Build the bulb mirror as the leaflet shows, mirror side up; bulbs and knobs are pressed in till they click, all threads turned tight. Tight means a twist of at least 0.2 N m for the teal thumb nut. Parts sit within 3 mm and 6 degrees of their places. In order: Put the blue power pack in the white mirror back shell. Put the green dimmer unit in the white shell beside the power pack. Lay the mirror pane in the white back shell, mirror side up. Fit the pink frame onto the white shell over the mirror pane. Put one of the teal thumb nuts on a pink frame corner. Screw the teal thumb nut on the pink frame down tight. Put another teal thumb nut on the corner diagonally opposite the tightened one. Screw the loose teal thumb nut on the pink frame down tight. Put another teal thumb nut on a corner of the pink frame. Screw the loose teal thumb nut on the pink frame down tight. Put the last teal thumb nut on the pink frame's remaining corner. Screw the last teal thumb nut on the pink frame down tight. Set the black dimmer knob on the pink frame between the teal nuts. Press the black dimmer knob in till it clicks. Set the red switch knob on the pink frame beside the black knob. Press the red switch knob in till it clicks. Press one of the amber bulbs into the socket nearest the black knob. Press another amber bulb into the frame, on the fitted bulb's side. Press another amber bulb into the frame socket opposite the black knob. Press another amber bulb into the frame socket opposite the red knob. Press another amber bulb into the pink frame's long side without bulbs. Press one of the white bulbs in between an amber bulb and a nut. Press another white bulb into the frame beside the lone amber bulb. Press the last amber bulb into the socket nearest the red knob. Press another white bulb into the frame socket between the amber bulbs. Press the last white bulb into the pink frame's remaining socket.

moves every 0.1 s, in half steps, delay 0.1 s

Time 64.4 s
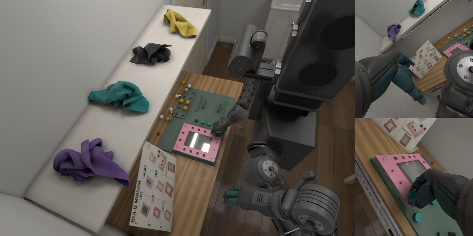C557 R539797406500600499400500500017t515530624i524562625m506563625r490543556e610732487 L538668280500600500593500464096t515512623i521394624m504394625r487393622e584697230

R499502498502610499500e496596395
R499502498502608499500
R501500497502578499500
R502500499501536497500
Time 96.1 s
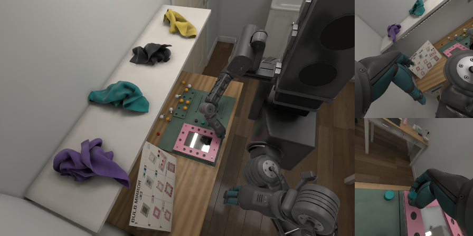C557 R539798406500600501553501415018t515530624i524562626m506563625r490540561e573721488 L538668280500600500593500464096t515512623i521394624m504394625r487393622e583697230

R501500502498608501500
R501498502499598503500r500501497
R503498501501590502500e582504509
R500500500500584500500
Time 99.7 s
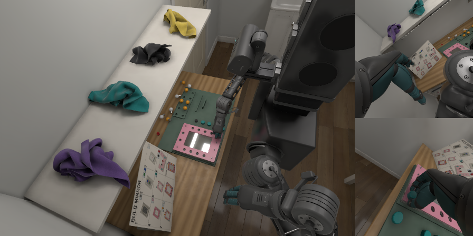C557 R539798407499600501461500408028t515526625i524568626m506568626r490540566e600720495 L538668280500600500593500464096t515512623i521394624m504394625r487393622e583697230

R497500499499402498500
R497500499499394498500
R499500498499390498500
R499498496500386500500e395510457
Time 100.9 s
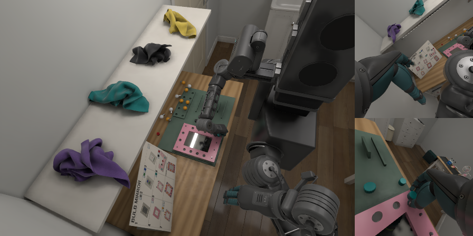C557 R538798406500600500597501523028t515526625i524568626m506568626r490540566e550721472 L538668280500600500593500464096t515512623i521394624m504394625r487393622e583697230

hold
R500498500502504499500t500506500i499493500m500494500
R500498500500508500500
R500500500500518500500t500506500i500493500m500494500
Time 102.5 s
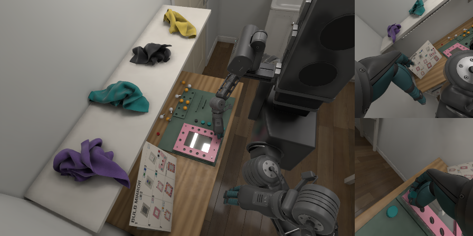C557 R539798407500600500488500401016t513531624i524561625m507564626r490541557e591719494 L538668280500600500593500464096t515512623i521394624m504394625r487393622e583697230

R498498501500582500500r500501499
R496500501501582502500t509527489r500501499
R498500501501584502500t511528489i497488496m498483492
R497498503501590502500
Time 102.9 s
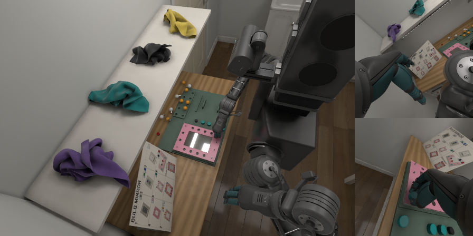C557 R539798406500600500435500424015t509532624i524558625m507565626r490543556e604721494 L538668280500600500593500464096t515512623i521394624m504394625r487393622e583697230

R497498503500596500500t515528489i497490496m499482492
R495498504502604499500
R495498504503598501500t518527489m500481492
R496496506503562501500t520527489
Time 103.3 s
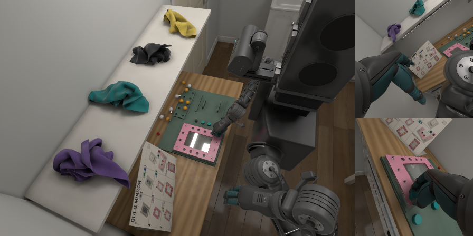C557 R539798405500600499401500483013t505534623i524557624m507565626r490543556e616733485 L538668279500600500593500464096t515512623i521394624m504394625r487393622e583697230

R497496510503524501500t523527489m498480491
hold
Rt524527489m499479490
R497496510504516499500
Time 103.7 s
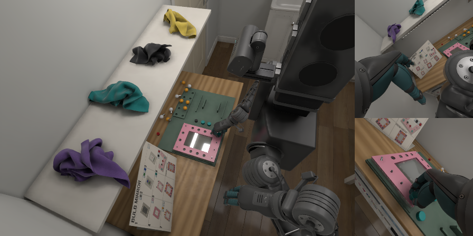C557 R539798405499600499400499500012t504534622i524556624m505566626r490543556e619739479 L538668279500600500593500464096t515512623i521394624m504394625r487393622e583697230

R497498510504558499500e502546448
R496498508502584499500
R499496509502560499500
Rt516526488m498477489
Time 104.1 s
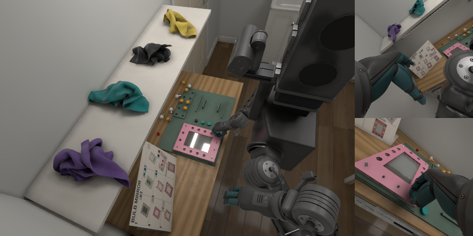C557 R538798404499600498407499537005t521540622i523553623m507566626r490543556e620747470 L538668279500600499593500464096t515512623i521394624m504394625r487393622e583697230

Rt494515493i499492497m498482493
Rt490507498
R513502500501514497500
R511504500501554496500t490508497i497489496m500488495
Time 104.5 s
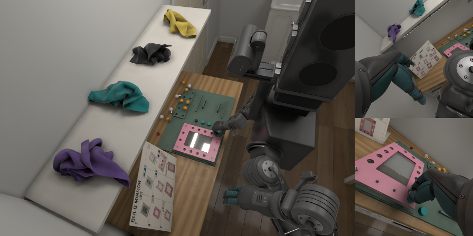C557 R537797406498600500409498542000t529551618i524556624m505558624r490543556e620749467 L538668280500600500593500464096t515512623i521394624m504394625r487393622e583697230

R513504500501578496500t490509496i497488496m500487495e499552404
R512504498501556496500e497534433
Ri499487495
Rt490510496i498486495m500486493
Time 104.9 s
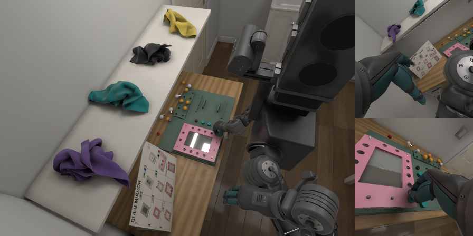C557 R537797407498600500434499575000t529551618i523556625m505558625r490543556e620756453 L538668280500600500593500464096t515512623i521394624m504394625r487393622e583697230

Rm500486493
Rt493509496i498487495m500487493
Rt490498500i500497497m500495496r500499503
Rt488479505i500509500m500508499r500499506
R511504494499498498500t487472506i500518501m500513500r500498509
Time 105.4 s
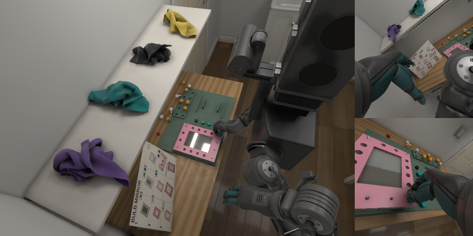C557 R537797407498600500434499575000t530551618i524557625m507559625r490542557e620757452 L538668280500600500593500464096t515512623i521394624m504394625r487393622e583697230

Rt486466507i501516501m500516501r500498507
Rt484463506m500510501
Rt482464504m500504500r500500502
Rt485477500i500501500
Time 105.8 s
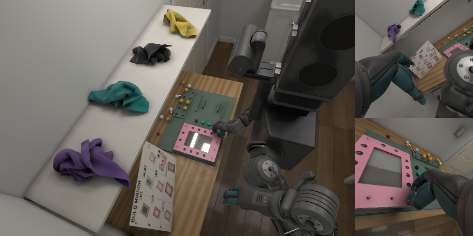C557 R539797407499600500434499576040t518519624i524573626m507574625r490540565e620757452 L538668280500600500593500464096t515512623i521394624m504394625r487393622e583697230

Rt499501500
Rt504511501
Rt505512501
hold
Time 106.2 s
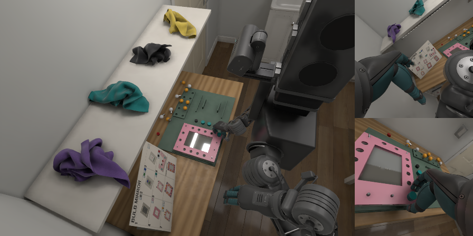C557 R539797407499600500434499575044t513515625i524574626m507574625r490540566e620757452 L538668280500600500593500464096t515512623i521394624m504394625r487393622e583697230

hold
hold
R500492500
R499468504500502500500
R492454518500512500500
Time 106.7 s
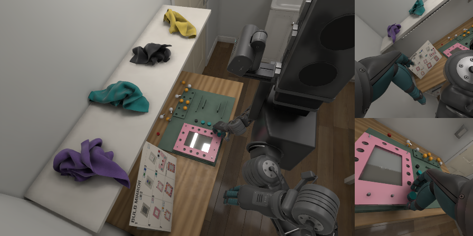C557 R539797406499600500433500575040t515519625i524574626m507574625r490540566e620757452 L538668280500600500593500464096t515512623i521394624m504394625r487393622e583697230

R477466549500532500500
R463488575502552499500e500518447
R458506590502562499500e508526412
R464522583499558498500e506524398
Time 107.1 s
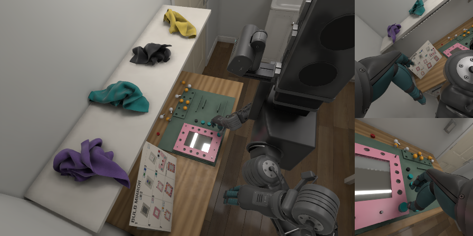C557 R534790416499600500451499587040t515519625i524574626m507574625r490540566e619759447 L538668280500600500593500464096t515512623i521394624m504394625r487393622e583697230

R472532570502546499500e501518408
R481532547502532499500e493510439
R491520522503516501500e492504473
R495508508
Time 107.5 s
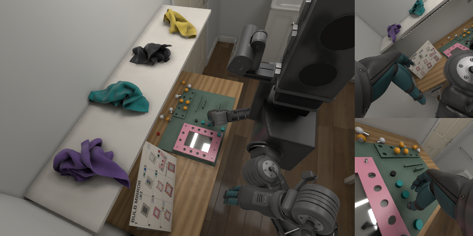C557 R528796430500600500483500599040t515519625i524574626m507574625r490540566e619762430 L538668280500600500593500464096t515512623i521394624m504394625r487393622e583697230

R501502502
R500500500500500500500
R498504501
R490520502
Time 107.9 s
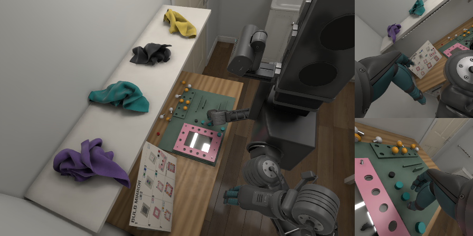C557 R528797431500600501485499599040t515519625i524574626m507574625r490540566e619763429 L538668280500600500593500464096t515512623i521394624m504394625r487393622e583697230

R484532502
R485534501
R492526501
R498514501
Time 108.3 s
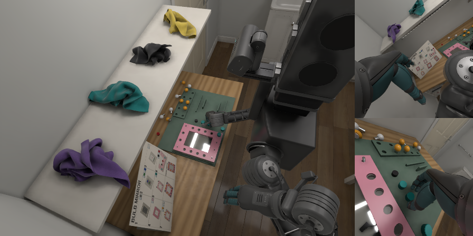C557 R525802432500600501485499599040t515519625i524574626m507574625r490540566e618763428 L538668280500600500593500464096t515512623i521394624m504394625r487393622e583697230

hold
hold
hold
Rt500506500i500494500m500495500
hold
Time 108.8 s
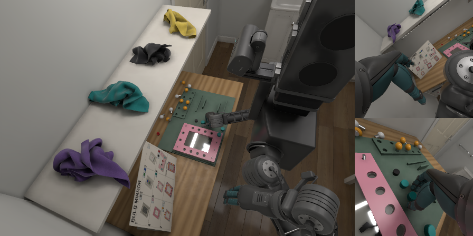C557 R525804432500600501485499599040t515519625i524574626m507574625r490540566e618763428 L538668280500600500593500464096t515512623i521394624m504394625r487393622e583697230

Rt500506500i500494500m500495500
Rt500506500i500494500m500495500
Rt500506500i500494500m500495500
Rt500506499i500494499m500495500
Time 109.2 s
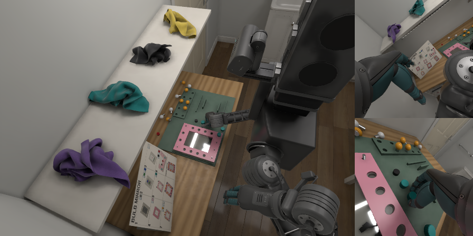C557 R525804432500600501485499599026t515526625i524566626m507568625r490540566e618763428 L538668280500600500593500464096t515512623i521394624m504394625r487393622e583697230

Rt500503499i500493499m500495500
Ri499498499m500499499
Rt501509498i499497499m499498499r500500499
Rt502515496i498495498m499496498r500500497
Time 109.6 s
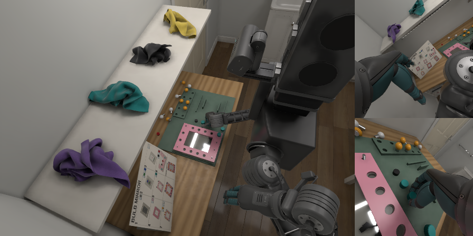C557 R525804432500600501485499599020t514528625i524562625m507564625r490540566e618763428 L538668280500600500593500464096t515512623i521394624m504394625r487393622e583697230

R499492498t502517495i499493498m499494498
R497468497502496499500t502515496i499492498r500500497
R487452492502484499500t501514496r500500497
R469460479500462500500r500500497e484498533
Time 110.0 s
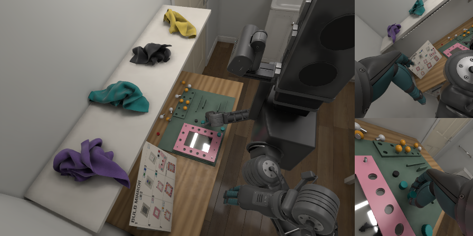C557 R525800431500600501483499599017t515531624i524563626m506564625r490541563e617763428 L538668280500600500593500464096t515512623i521394624m504394625r487393622e583697230

R457480469500442500500r500500497
R451490465500434500500
R452492462499432498500m500493497r500501497
R450492463497432499500
